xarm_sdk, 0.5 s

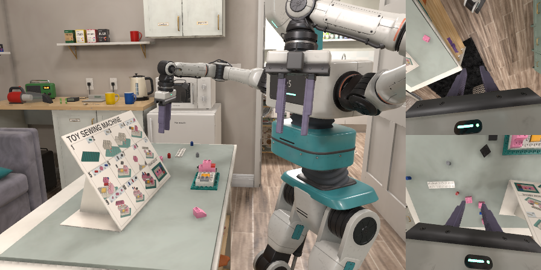R 438 -463 991, 7 -6 -100, 61 79 0, 49. L 353 313 1141, 15 13 -98, -68 73 -1, 41. Base. Camera 787 893 1303, -35 -90 -24, -93 37 -2
right.set_servo_cartesian([438.3, -463.2, 991.0, -179.9, 5.3, 142.5])
right.set_gripper_position(323)
left.set_servo_cartesian([353.1, 312.6, 1140.9, -179.6, 11.5, -137.0])
left.set_gripper_position(273)
base.move(0.0, 0.0, 0.0)

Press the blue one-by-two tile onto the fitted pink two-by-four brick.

right.set_servo_cartesian([525.2, -497.3, 908.2, -179.8, 3.2, 145.4])
left.set_servo_cartesian([353.3, 312.7, 1140.8, -179.7, 11.4, -137.0])
